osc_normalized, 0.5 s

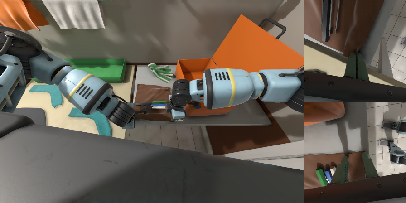R 422 -59 809, 1 -1 -100, -97 -25 -1, 32. L 385 152 799, 35 6 -93, -92 -17 -36, 2. Base. Head 9 57. Camera 178 11 1308, 53 9 -84, 16 -99 0

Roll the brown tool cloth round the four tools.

[-0.005, 0.003, -0.064, 0.000, 0.000, 0.000, 0.43, 0.000, 0.000, 0.000, 0.000, 0.000, 0.000, 1.00, 0.000, 0.000, 0.000, 0.000, 0.000]
